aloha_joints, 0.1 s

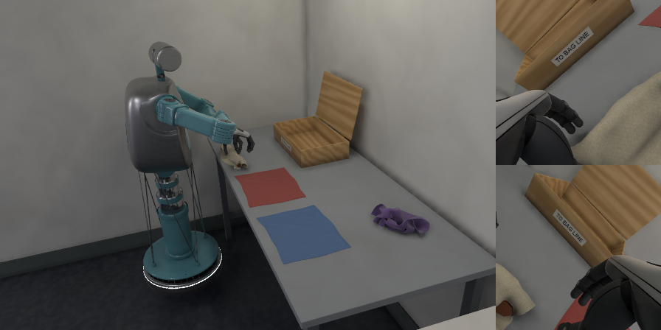R joints 84 56 -99 140 33 -79 87, 398 -177 122, 0 0 -100, 100 9 0, 36, tips 15 21 124, 21 72 126, 4 72 126. L joints 59 17 -90 117 16 -104 99, 384 21 40, -1 0 -100, -99 -13 1, 62, tips 15 -8 125, 21 -85 125, 4 -85 125. Torso joints 310. Base. Camera -21 -2002 963, 21 87 -44, 96 -27 -8
[1.024, 0.299, -1.576, 2.044, 0.275, -1.814, 1.727, 0.64, 0.015, -0.008, 0.125, 0.021, -0.085, 0.125, 0.004, -0.085, 0.125, 1.469, 0.975, -1.736, 2.447, 0.569, -1.378, 1.517, 0.38, 0.015, 0.021, 0.124, 0.021, 0.072, 0.126, 0.004, 0.072, 0.126, 0.310, 0.000, 0.000, 0.000]

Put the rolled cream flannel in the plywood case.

[1.001, 0.301, -1.596, 2.011, 0.244, -1.775, 1.731, 0.64, 0.015, -0.008, 0.125, 0.021, -0.085, 0.126, 0.004, -0.085, 0.125, 1.469, 0.975, -1.736, 2.447, 0.569, -1.378, 1.517, 0.38, 0.015, 0.021, 0.124, 0.021, 0.072, 0.126, 0.004, 0.072, 0.126, 0.310, 0.000, 0.000, 0.000]
